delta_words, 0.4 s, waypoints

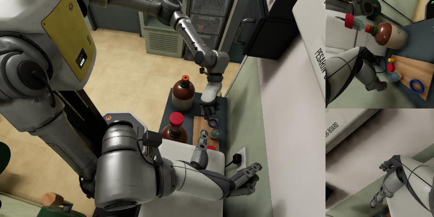R 138 345 108, 63 37 69, 73 3 -68, 104, tips 9 -10 133, 25 112 135, 7 113 135, -11 113 131. L 218 629 370, 40 85 -34, 64 0 77, 37, tips 13 -14 134, 16 -88 135, 7 -47 80, -11 -44 71. Base. Camera 1474, -1 85 53, 100 2 0

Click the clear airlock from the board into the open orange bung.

R right 0 tipaway 0 L right 32 down 57 near 49 tipnear 1 ccw 1 tipright 1 open 1t500501500i499499500m500500500r500500500 B500500500
